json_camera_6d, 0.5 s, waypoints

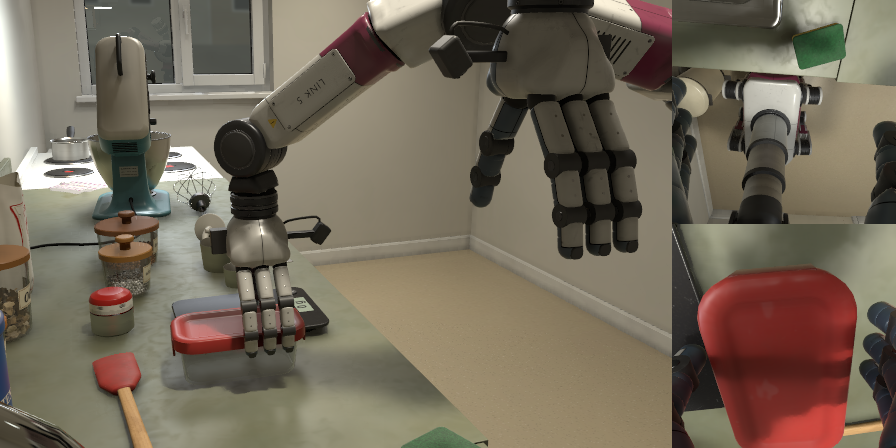R -100 129 875, 2 97 25, 28 24 -93, 114, tips 0 -67 144, 23 65 146, 0 65 146, -23 65 146. L 154 -12 518, 0 97 26, -33 -24 91, 126, tips 0 76 145, 23 -74 147, 0 -74 147, -23 -74 147. Camera 415, 0 -97 -26
{"right": {"position": [-0.100, 0.129, 0.875], "rotation": [0.959, -0.088, 0.270, 0.284, 0.236, -0.929], "gripper": 0.114, "thumb": [0.000, -0.067, 0.144], "index": [0.023, 0.065, 0.146], "middle": [0.000, 0.065, 0.146], "ring": [-0.023, 0.065, 0.146]}, "left": {"position": [0.154, -0.012, 0.518], "rotation": [-0.943, 0.083, -0.323, -0.334, -0.243, 0.911], "gripper": 0.126, "thumb": [0.000, 0.076, 0.145], "index": [0.023, -0.074, 0.147], "middle": [0.000, -0.074, 0.147], "ring": [-0.023, -0.074, 0.147]}}

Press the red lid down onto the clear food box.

{"right": {"position": [-0.088, 0.057, 0.853], "rotation": [0.959, -0.074, 0.274, 0.284, 0.240, -0.928], "gripper": 0.126, "thumb": [0.000, -0.072, 0.145], "index": [0.023, 0.071, 0.146], "middle": [0.000, 0.072, 0.146], "ring": [-0.023, 0.072, 0.146]}, "left": {"position": [0.155, -0.012, 0.518], "rotation": [-0.943, 0.083, -0.324, -0.334, -0.243, 0.911], "gripper": 0.126, "thumb": [0.000, 0.076, 0.145], "index": [0.023, -0.074, 0.147], "middle": [0.000, -0.074, 0.147], "ring": [-0.023, -0.074, 0.147]}}
